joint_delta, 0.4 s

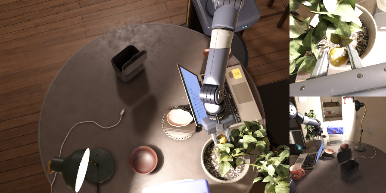R joints 26 53 56 31 43 -53, 717 -234 214, 61 10 -79, 16 -99 0, 39. Torso joints 464. Camera 942 -511 1450, -36 2 -93, 24 97 -7

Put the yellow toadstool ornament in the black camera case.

R537397593514529465494
